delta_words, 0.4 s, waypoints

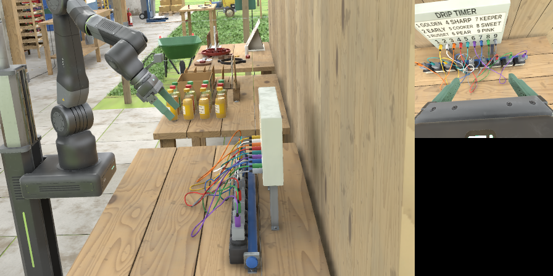R -135 422 1604, 64 77 -4, -7 0 -100, 110. Base. Camera 794, -2 31 95, 100 7 0

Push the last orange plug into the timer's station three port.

done
